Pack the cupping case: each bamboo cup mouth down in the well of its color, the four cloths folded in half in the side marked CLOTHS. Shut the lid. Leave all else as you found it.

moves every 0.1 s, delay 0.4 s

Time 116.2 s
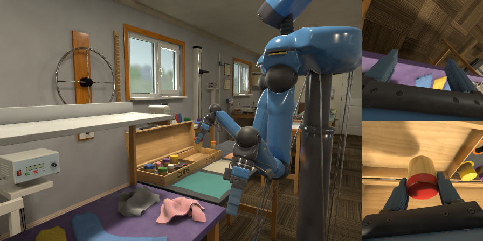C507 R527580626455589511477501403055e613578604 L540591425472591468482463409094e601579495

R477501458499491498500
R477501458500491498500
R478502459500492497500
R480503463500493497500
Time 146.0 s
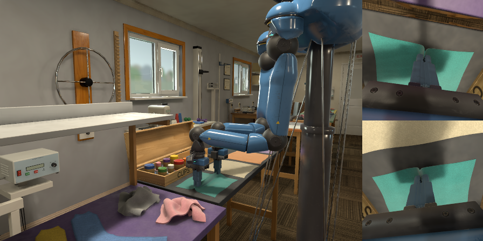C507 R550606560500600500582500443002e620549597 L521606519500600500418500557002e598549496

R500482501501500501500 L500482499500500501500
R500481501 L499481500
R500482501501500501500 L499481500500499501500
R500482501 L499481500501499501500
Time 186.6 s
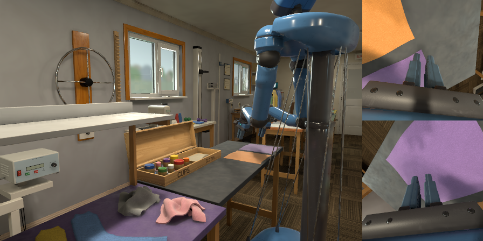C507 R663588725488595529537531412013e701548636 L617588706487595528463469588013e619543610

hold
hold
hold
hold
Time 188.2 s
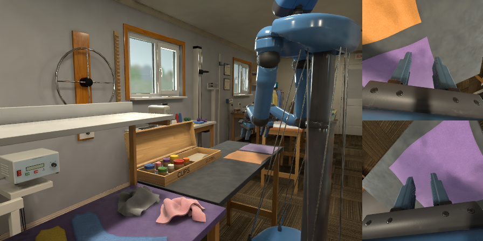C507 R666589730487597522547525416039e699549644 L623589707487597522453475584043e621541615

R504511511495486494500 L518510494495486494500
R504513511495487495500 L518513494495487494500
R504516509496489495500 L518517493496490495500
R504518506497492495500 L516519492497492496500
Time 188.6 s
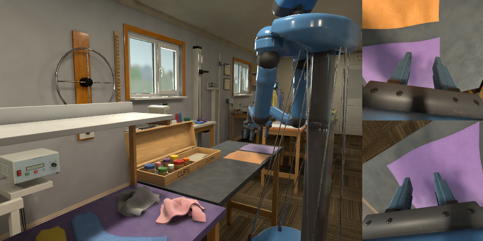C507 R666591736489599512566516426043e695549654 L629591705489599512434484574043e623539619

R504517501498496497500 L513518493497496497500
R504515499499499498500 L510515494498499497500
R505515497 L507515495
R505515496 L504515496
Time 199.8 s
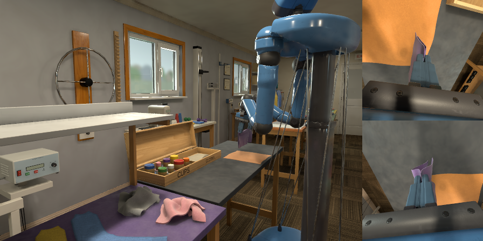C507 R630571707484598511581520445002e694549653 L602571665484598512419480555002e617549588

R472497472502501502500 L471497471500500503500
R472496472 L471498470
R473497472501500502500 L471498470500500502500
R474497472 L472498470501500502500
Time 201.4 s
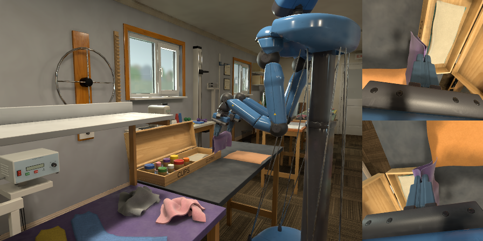C507 R581567657474595517579531447002e670546650 L553567615475595518421469553002e630548570

R472498496502500503500 L470499494501500503500
R471499499502501503500 L470499497501500503500
R471499501502501502500 L469498500501500503500
R472499504502500502500 L469498503501500503500
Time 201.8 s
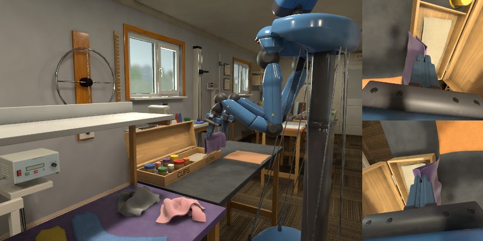C507 R569567651472594519578534448002e661542647 L541567609472594520422466552002e626549574

R473499507502500503500 L470499506501499503500
R475499511 L472499509501499503500
R477500514 L475499512
R479501515501501501500 L478500514500500502500
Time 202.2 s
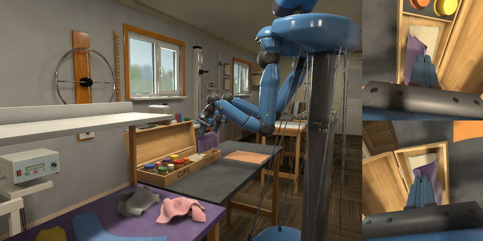C507 R556567650469593521577538448002e652538646 L529567608469593522424462552002e617549578

R480502516 L478502514
R481503516502500501500 L479503514501500502500
R482503515 L480503513
R484504513 L482504512
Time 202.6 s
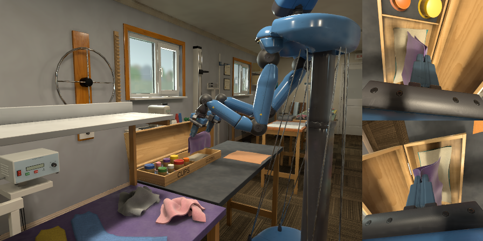C507 R545567654467592522576540449002e644532646 L518567613467592523424460551002e607549580

R487505511 L484504510
R489505510 L487505508
R491506509 L490507507
R494508508 L491508506
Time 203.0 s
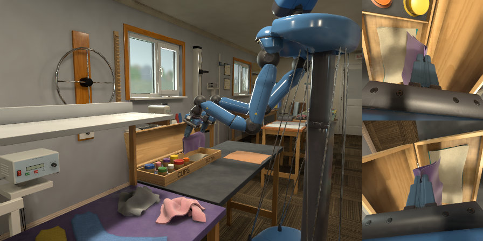C507 R537569660466591523576541449002e637527648 L509569618466591524425458551002e600548583

R495510507 L492509505
R495511506 L493509505
R496510506 L494510504
R496509505 L495509503
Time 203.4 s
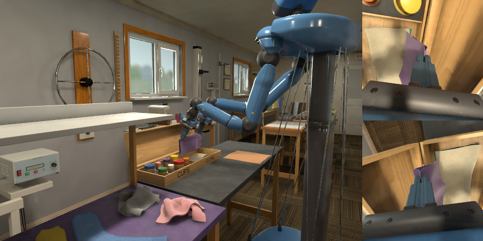C507 R532572663466591523576542449002e632523650 L504572622466591524425458551002e595546585

R497507505 L496507503
R499504504 L497504502
hold
hold
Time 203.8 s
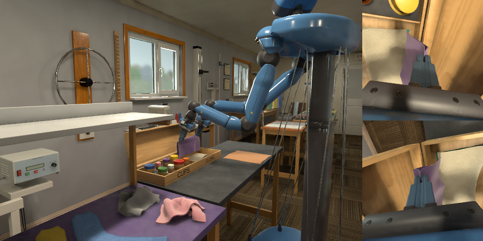C507 R530576665465591523576542449002e630521651 L502576623466591524425458551002e594546585

R501500502
hold
hold
hold
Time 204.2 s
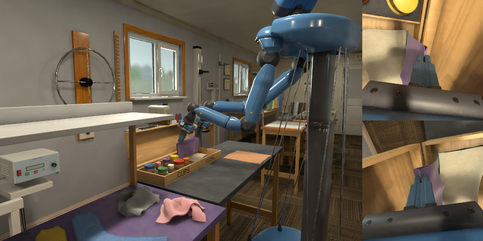C507 R529578665465591523576542449002e629520651 L501578624466591524425458551002e594546585

hold
hold
hold
hold
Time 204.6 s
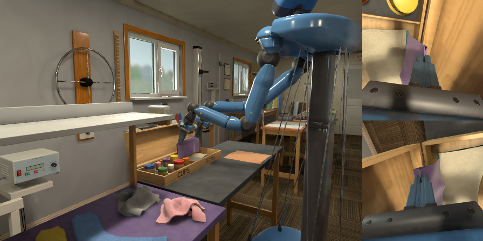C507 R529578665465591523576542449002e629520651 L501578624466591524425458551002e594546585

hold
hold
hold
hold
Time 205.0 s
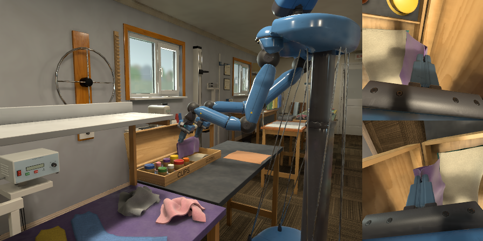C507 R529578665465591523576542449002e629520651 L501578624466591524425458551002e594546585

R501501503 L498500501
R500502504 L497501502
R499503505 L497502503
R499504505501501501500 L497503503
R501505503 L499504501
R504506501 L501505499
R506505499 L504505497
R507505498 L505505496
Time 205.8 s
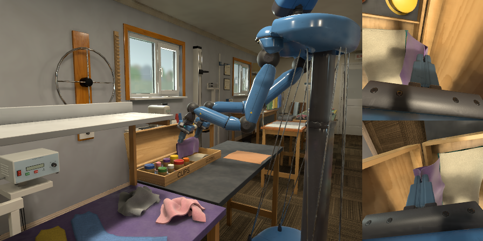C507 R528579666465591523576542449002e628519651 L500579624466591524425458551002e593546585

R509507497 L506506495
R510508496 L507507494
R510507496 L508507494
R511507496 L509507494
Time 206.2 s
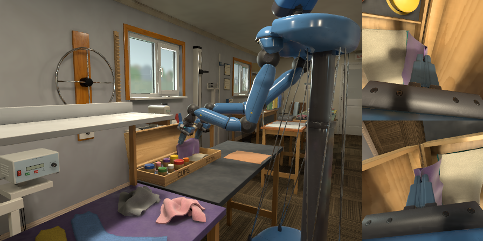C507 R529581666464590524575543449002e630520651 L501581624466591524425458551002e595546585

R511508496 L509506494
R511509496 L509507494
R510508496 L508507494
R511508496500501499500 L508508494
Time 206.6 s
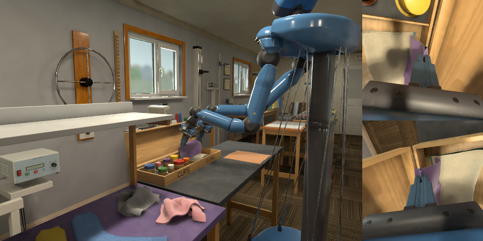C507 R532584663464590524575543449002e633524650 L504584622466591524425458551002e599547583

R511508496 L508508494
R511509496 L508508494499499500500
R510509496501500499500 L508508494
R510509496 L508508494
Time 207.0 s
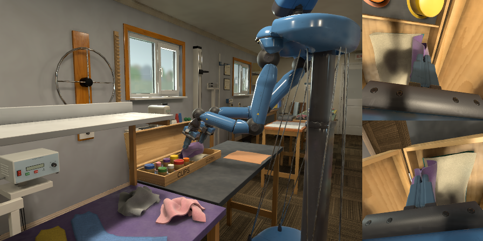C507 R537588660464590523575543449002e638528649 L509588619466591524425458551002e605549581

R510509496500501499500 L508508494499500500500
R510509496500501499500 L507508494
R510509496500500499500 L507508494
R510510497 L508509495
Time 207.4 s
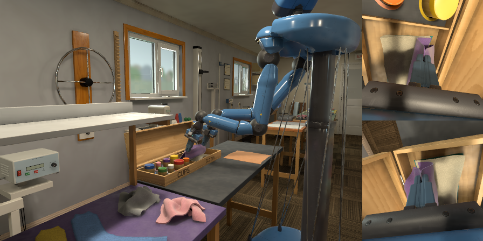C507 R541592658465591523575542449002e641531648 L513592616466591523424459551002e609549580

R510510497 L507509495499500500500
R510510497500501499500 L507509494
R510510497500501498500 L507509494
R509510497 L507510495499499500500
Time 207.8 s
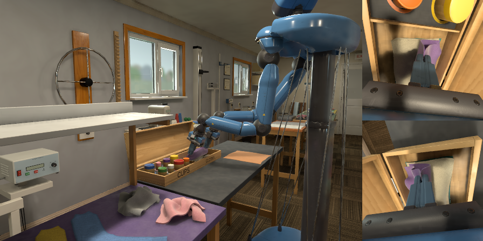C507 R544595655466591522576541449002e644532647 L516595614467591523424459552002e612549579

R509511497 L506510495499499499500
R508511497500500499500 L505510495
R507510498 L504509496499500500500
R506508499500501498500 L504508497499500500500
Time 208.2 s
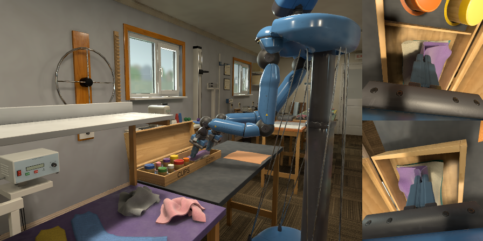C507 R548599653467592522576540448002e646534647 L520599612467592523424460552002e616549578

R505506500 L502505498
R504504500 L501503498499500500500
hold
hold
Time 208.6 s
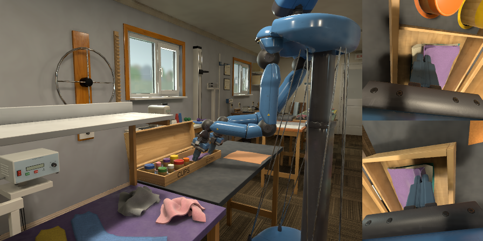C507 R550604651468592521576539448002e648535646 L523604610469592522424462552002e618549577

L499500500
hold
R501501503501500499511 L499500500500499500511
hold
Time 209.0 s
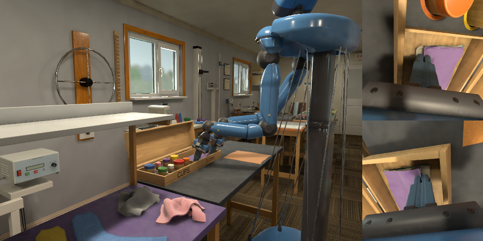C507 R552606650469593521576538448002e648535646 L524605609469593521423463552002e619549577

L498500500499500501500
hold
R501500501500500500500
hold
hold
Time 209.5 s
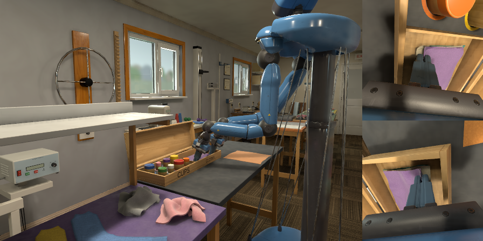C507 R552606651469593521577537448003e648535646 L524606609470593522423463552003e619549577

hold
hold
R500498500 L501498500
R501496499 L502496499
R503494498 L503494499
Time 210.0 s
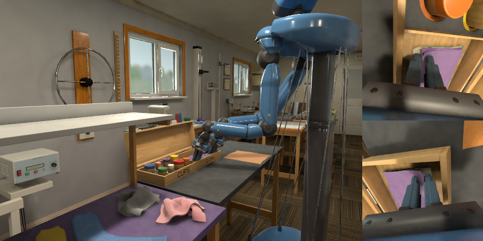C507 R552606651469593521577537448013e648536646 L523606609469593521423463552013e619549577

R503493498 L503492498
R503492498 L503492498
R503492498 L503492498
R503493498 L502492498
R503493498 L502492498
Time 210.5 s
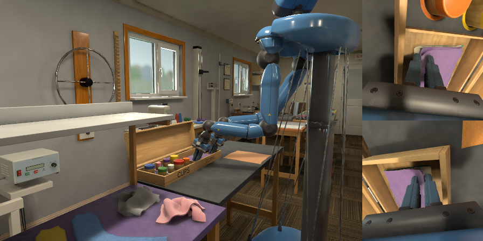C507 R552604651469593521577537448013e649536646 L524604609469593521423463552013e620549577

R503491498 L503492498
R504489498 L504490498
R505487497500500499500 L505487497500500499500
R506486496499500499500 L506485496499500498500
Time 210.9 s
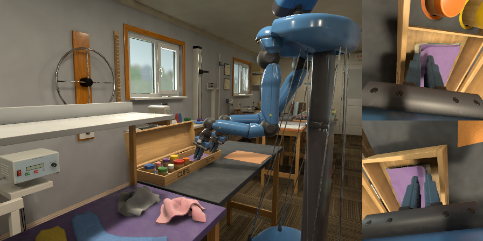C507 R554601650469593521577537448013e651537646 L525600608469593521423462552013e621549576

R506484495498500498500 L506484496499500498500
R506484496498500497500 L506484496498500498500
R504485497499500497500 L505486496498500497500
R504488497499500498500 L504488497
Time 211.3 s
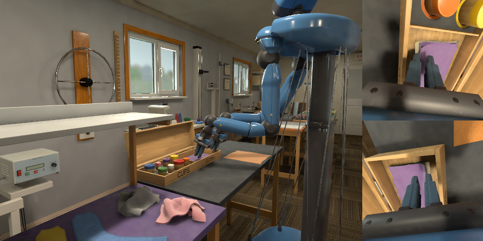C507 R555596649470593521577537448013e653538645 L527596607469593521423463552013e622549576

R503492497499500499500 L503492498499500498500
R502495499499500499500 L502495499
R501497500 L501497500
hold
